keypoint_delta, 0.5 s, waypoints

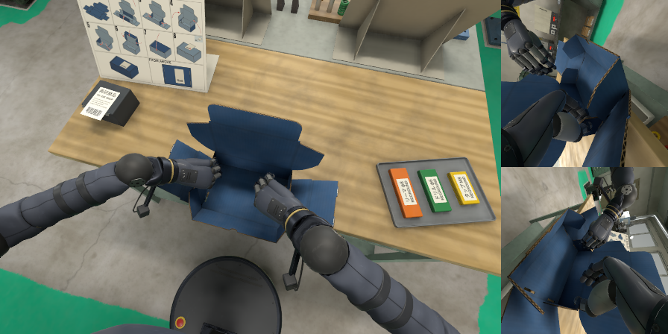R 59 556 159, 24 81 54, -91 -1 41, 29, tips 15 25 125, 21 69 126, 4 70 126, -12 70 122, -28 72 109. L -123 626 244, 17 83 53, -95 0 31, 0, tips 16 -40 124, 21 -52 125, 4 -52 125, -12 -52 122, -28 -50 109. Base. Camera 1527, -1 92 39, 100 1 0

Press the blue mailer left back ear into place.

R520568464523447550514447551t500500500i500500500m500500500r500500500l500500500 L500500500500501500500501500t503473487i499514493m501506496r500505498l500500500 B500500500
